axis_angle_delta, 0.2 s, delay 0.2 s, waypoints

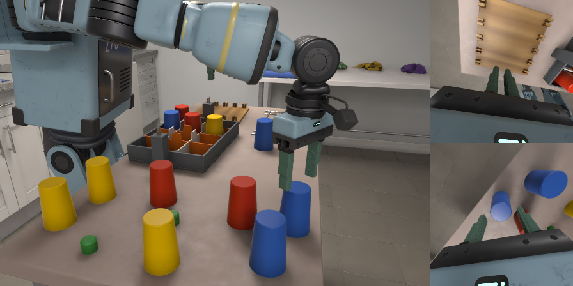R 581 -442 115, 0 0 -100, -70 -71 0, 66. L 331 334 156, 0 0 -100, -18 -98 0, 13. Base. Camera 483 -964 386, -10 92 -37, 99 10 -1

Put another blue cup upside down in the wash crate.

right position: 0.0 0.1 -2.6; rotation: -0.83 -0.54 0.11 0.2
left position: 0.0 0.0 0.0; rotation: 0.96 -0.18 0.22 0.2
base: 0.0 0.0 0.0
